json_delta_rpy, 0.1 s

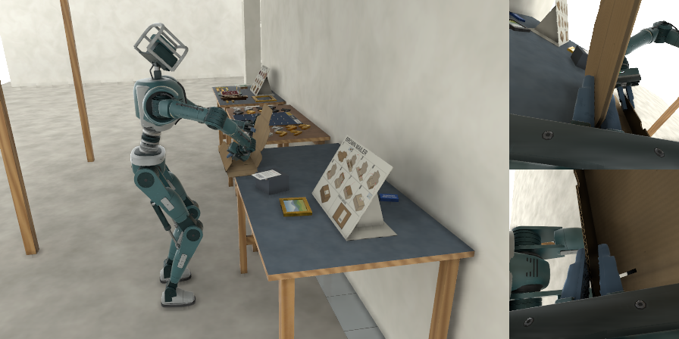R 370 -103 870, -40 76 -51, 79 0 -61, 12. L 546 119 945, 3 -99 13, -95 1 31, 3. Base. Camera 172 -2210 1567, 14 93 -34, 99 -16 -2

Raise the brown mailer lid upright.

{"right": {"position": {"x": -5.5, "y": -0.4, "z": 2.5}, "rotation": {"roll": 0.1, "pitch": -4.7, "yaw": 0.1}, "grip": 0.13}, "left": {"position": {"x": -2.9, "y": -0.2, "z": 1.3}, "rotation": {"roll": 0.0, "pitch": -1.4, "yaw": 0.1}, "grip": 0.00}}
